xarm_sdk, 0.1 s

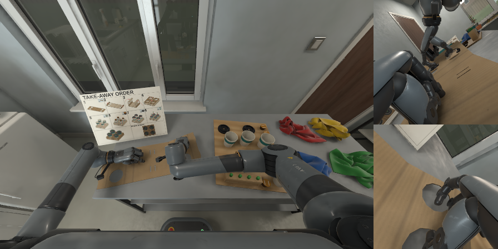R 474 14 39, 6 -27 -96, 100 6 4, 27, tips 18 16 108, 27 77 109, 6 43 70, -13 41 61. L 431 244 12, 14 -63 -76, -18 74 -65, 0, tips 23 -44 81, 24 -48 124, 6 -44 75, -13 -40 67. Base. Head 0 49. Camera 125 -2 653, 66 0 -75, 0 -100 0
right.set_servo_cartesian([474.4, 14.2, 38.8, 177.5, 15.7, 92.7])
right.set_gripper_position(242)
right.move_thumb(17.9, 16.0, 108.1)
right.move_index(26.7, 76.8, 109.1)
right.move_middle(5.6, 42.9, 70.2)
right.move_ring(-13.3, 41.3, 61.2)
left.set_servo_cartesian([431.1, 243.5, 12.0, -139.8, -0.3, -166.7])
left.set_gripper_position(0)
left.move_thumb(23.2, -44.0, 80.7)
left.move_index(23.5, -47.7, 124.0)
left.move_middle(5.6, -43.8, 75.1)
left.move_ring(-13.1, -40.1, 66.8)
base.move(0.0, 0.0, 0.0)
head.move(0.0, 48.7)

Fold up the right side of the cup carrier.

right.set_servo_cartesian([476.4, 15.2, 39.7, 178.0, 15.7, 92.8])
right.set_gripper_position(249)
right.move_thumb(17.6, 15.7, 108.0)
right.move_index(27.0, 77.2, 109.0)
right.move_middle(5.6, 43.4, 74.0)
right.move_ring(-13.3, 40.2, 65.7)
left.set_servo_cartesian([430.6, 244.6, 0.1, -140.5, -0.5, -166.6])
left.move_thumb(23.3, -44.6, 80.8)
left.move_index(22.5, -32.7, 117.0)
left.move_middle(5.6, -43.8, 75.0)
left.move_ring(-13.0, -39.8, 67.1)
